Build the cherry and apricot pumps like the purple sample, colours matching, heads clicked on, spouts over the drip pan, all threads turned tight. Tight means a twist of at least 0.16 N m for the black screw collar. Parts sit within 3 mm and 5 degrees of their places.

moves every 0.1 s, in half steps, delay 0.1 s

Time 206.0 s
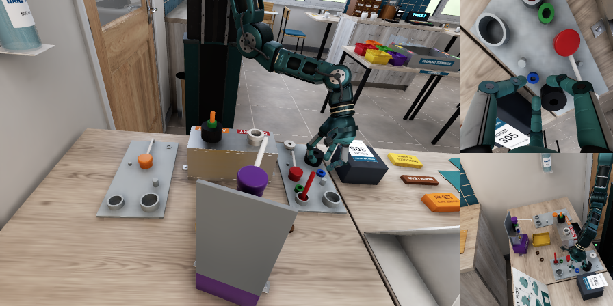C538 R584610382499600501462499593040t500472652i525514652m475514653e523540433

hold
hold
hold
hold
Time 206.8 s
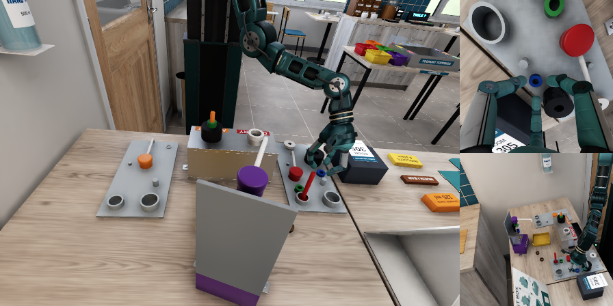C538 R585616382500600500462500592040t500472652i525514652m476514653e526539432

R500526500
hold
hold
R500500500
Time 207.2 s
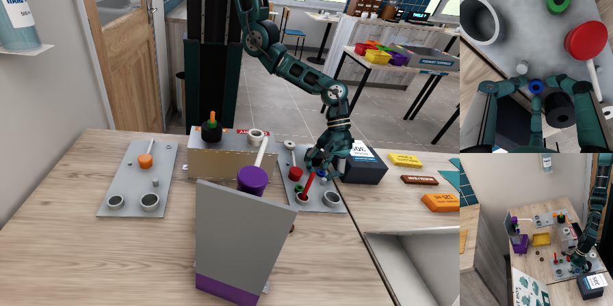C538 R586619382500600500462500592040t500472652i525514652m475514653e527538432

hold
hold
Rt500503500i498499500m503499500
Rt500505500i496498500m504497500
hold
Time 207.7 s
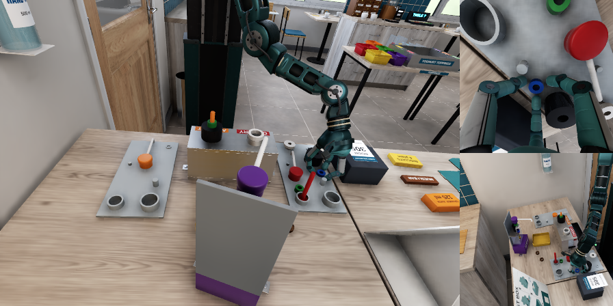C538 R586619382500600500462500592038t500473652i524514652m477514653e527538432

Rt500505500i496498500m505497500
Rt500505500i496498500m505497500
Rt500505500i496498500
Rt500505500i496498500m505497500
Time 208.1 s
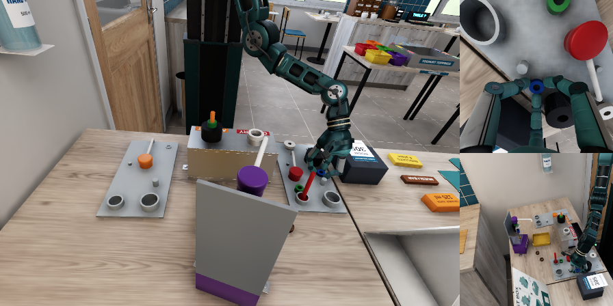C538 R586619382500600500462500592026t500480652i519511652m482510653e527538432

Rt500499500i499499500m501500500
Rt500503498i496498498m505497497
Rt500507497i492495496m509495495
R500498500t500510496i489494495m512493494
R496480496
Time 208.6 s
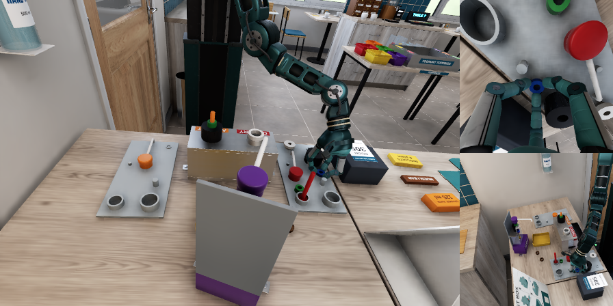C538 R586619382500600500462500592023t500481652i518510652m483510652e527538432

R491458489500504500500i490494495
R479440470498510500500
R467432455500514500500
R456430445500516500500
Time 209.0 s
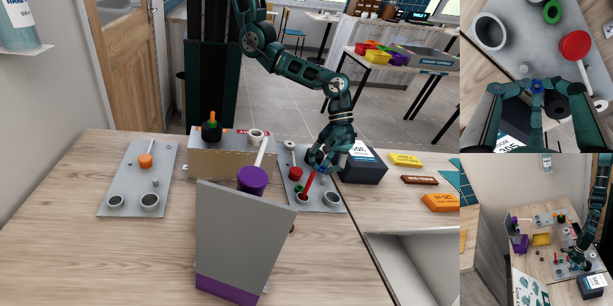C538 R584612380500600500465500594022t500482652i517510652m484509652e524539432

R453430441500518500500
R453434439500520500500
R453436437500520502500
R451440437500520502500
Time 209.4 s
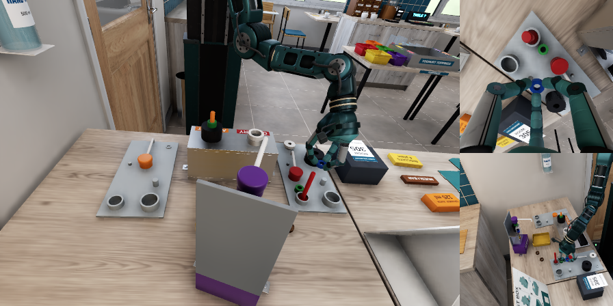C538 R574597368501600500477500597022t500482652i517510652m484509652e520539429

R453448441500518500500
R463466452500514500500
R472486465500510502500
R484496482
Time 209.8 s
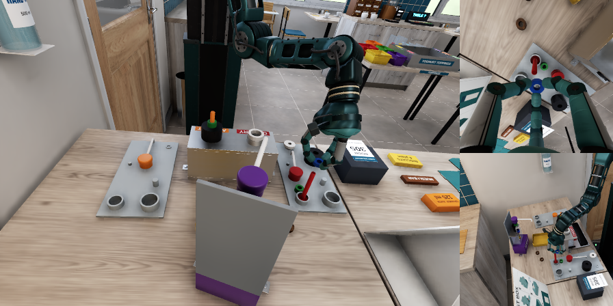C538 R565587356501600500489500599022t500482652i517510652m484509652e520538423

R495500492
hold
hold
R502512500496500502500
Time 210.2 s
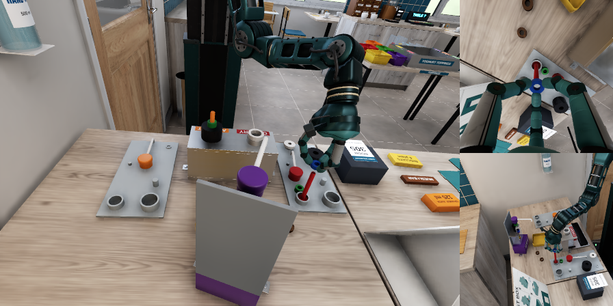C538 R563587353500600500492500600022t500482652i517510652m484509652e520537422

R502522500494500505500
R502524502
R502520500
R500518500498500500500
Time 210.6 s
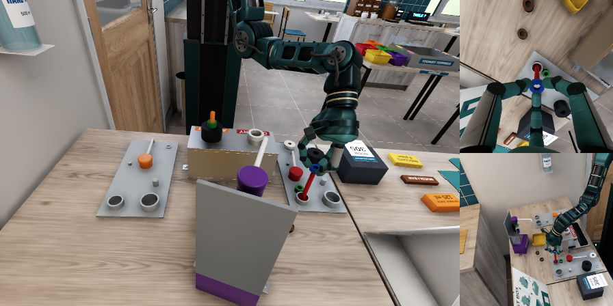C538 R563590353498600498492502600022t500482652i517510652m484509652e520537422

R500516500
R500516500
R500516500
R500514502
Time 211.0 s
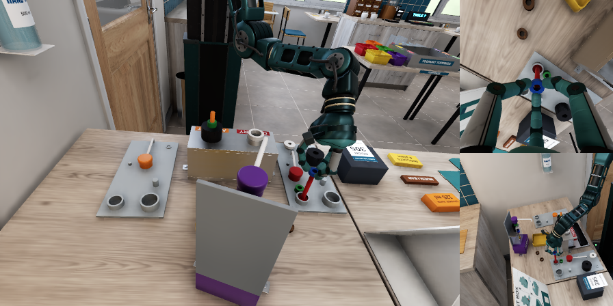C538 R563593353498600497492503600022t500482652i517510652m484509652e520537423

hold
hold
R498510500
Rt500506497i493495497m508495496
R498510502t500502499i498498499m503498499
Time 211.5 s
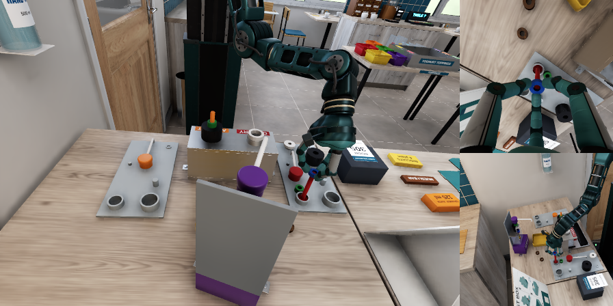C538 R563594353498600496492503600022t500482652i517510652m484509652e520537423

Rt500499500i501500500m499500500
Rt500499500m499501500
Rt500498500i501501500m498501500
Rt500498500i502501500m498501500
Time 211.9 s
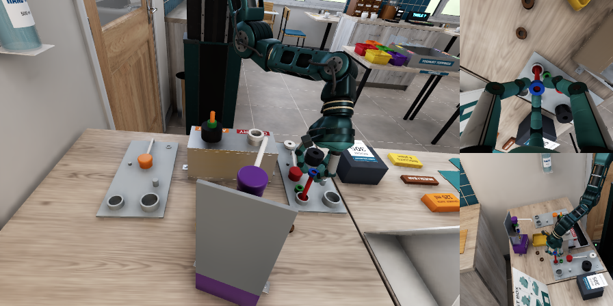C538 R563595353497600497492503600025t500480652i519511652m482510652e520538423

R500498500t500496500i503502500m497502500
R500494500m497502500
R500492498i501501500
Rt500499500
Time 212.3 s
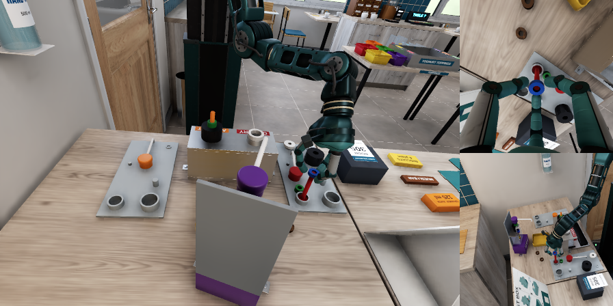C538 R563594353497600497492503600032t500476652i522512652m479512652e520538423

Rt500499500
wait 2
Rt500505500i497498501m504498500
hold
Rt500505500i496498500m504498500
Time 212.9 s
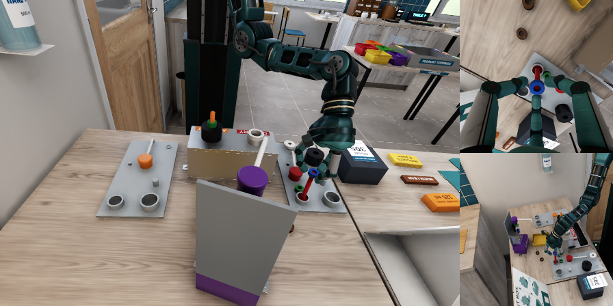C538 R563594353497600497492503600030t500477652i521512652m480512652e520537423

Rt500505500i495497500m504497500
Rt500505500i495497500m504497500
Rt500504498i494497497m506497497
Rt500512493i483490490m517490490
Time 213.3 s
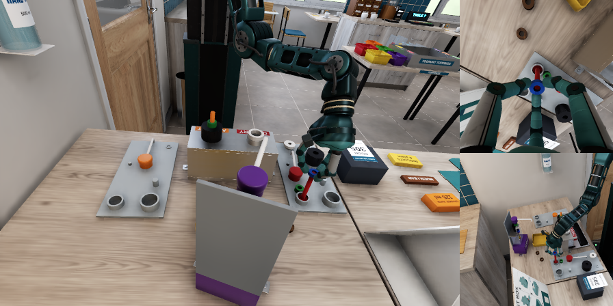C538 R563594353497600497492503600024t500481653i518511654m482510653e520537423

Rt500520488i474485482m526485482
R500506502t500522487i472484480m528484480
R498516502t500521488m527484481
R498530504
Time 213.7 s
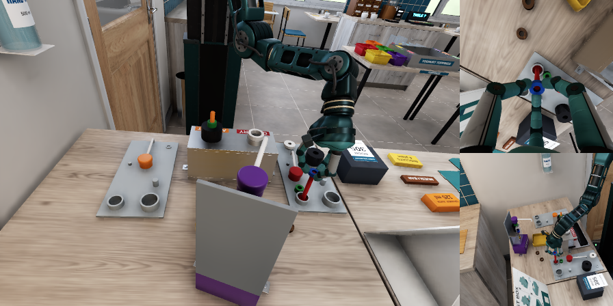C538 R563594353498600497492503600020t500482651i517510652m484509652e520537423

R496546504i473485482
R496558504
R498562502
R498564502
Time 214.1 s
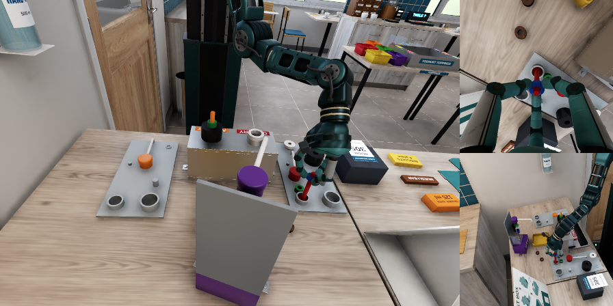C538 R563600353498600496492504600020t500482651i516510651m484509651e520537422

R496564502
R496560504
R496552504
R496540504
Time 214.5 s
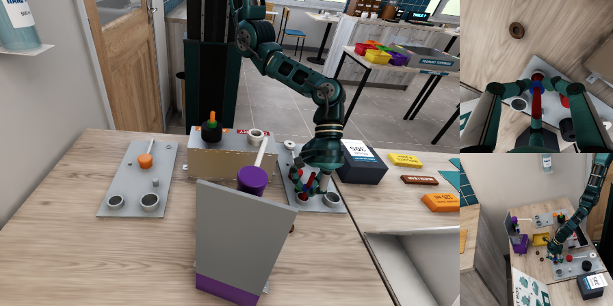C538 R563610353498600496492503600020t500482651i517510651m484509651e522536421

R496526502
hold
hold
hold
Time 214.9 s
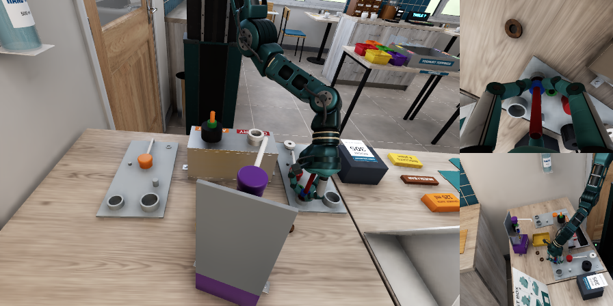C538 R563614353498600496492503600020t500483651i517510651m484509651e522536420

R498488502
R502466504502502500500
R519462512500508500500
R535472526500516500500
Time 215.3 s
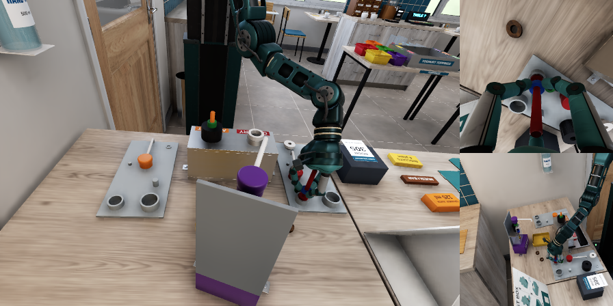C538 R564609354498600497493503600020t500482651i517510652m484509651e521537421

R546488537500522500500
R550502537500526500500
R537524526500522500500
R519542512502514500500
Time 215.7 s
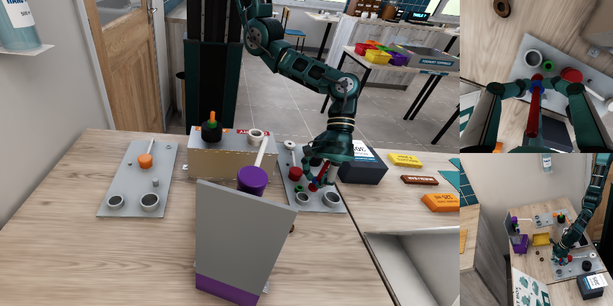C538 R573608361497600497509503600020t500482651i517510652m484509651e527535422

R505544506502506500500
R498536502
R496536504
R498540502
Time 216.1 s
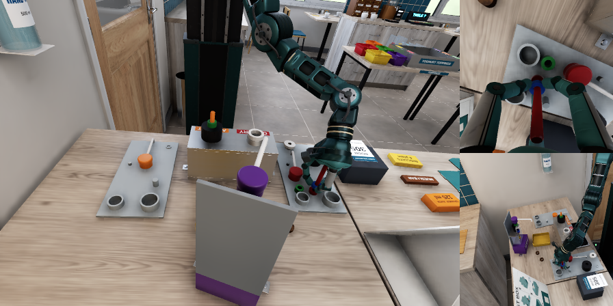C538 R574615362498600497513503599020t500483651i517510652m484509651e532531420

R498540502
R498536504
R497526506
hold
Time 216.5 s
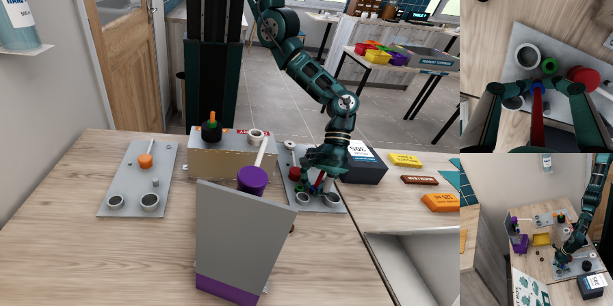C538 R574619362497600497513503599020t500483651i517510651m485509650e535528417

R496514502
R498504500502500502500
R498504500
hold
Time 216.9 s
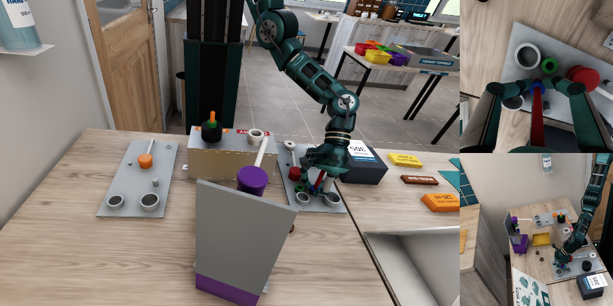C538 R574618362497600498513503599020t500483651i517510651m485509651e535529418

hold
R498502500t500516492i478488488m520488488
R498500500t500506498i492496497m507496497
Rt500499500i501500500m500500499
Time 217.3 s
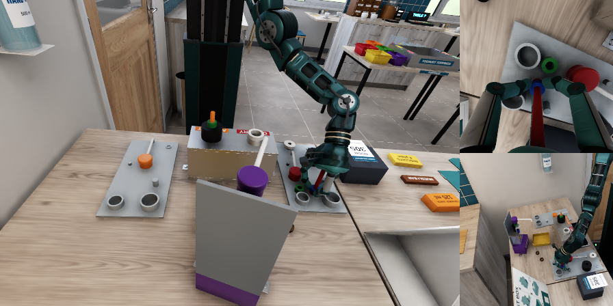C538 R574618362497600498513503599021t500482651i517510651m485509651e534529418

Rt500499500m499500500
Rt500498499i501501499m499500499
R498498500i501501500m499501500
R498486500t500499500
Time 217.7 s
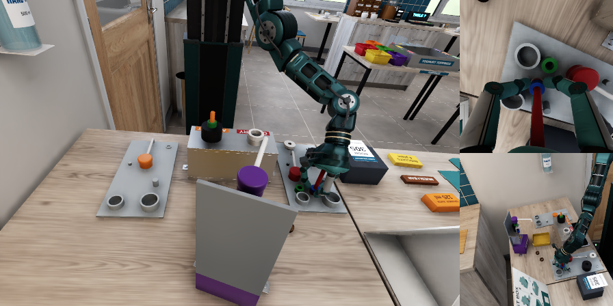C538 R574618362497600498513503599025t500480651i519511651m482510651e534529418

R500470500502500498500t500499500
R500456500
R498450500502500496500t500498500m498501500
R498454500t500497501i501501500m497502501
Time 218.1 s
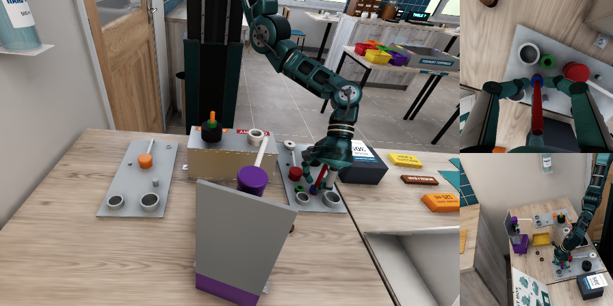C538 R574610362499600499513501599027t500478651i520512652m482511651e529533422

R498464500502500498500
R500480500t500498501i502501501m498501501
R500494500502500500500
Rm499501501
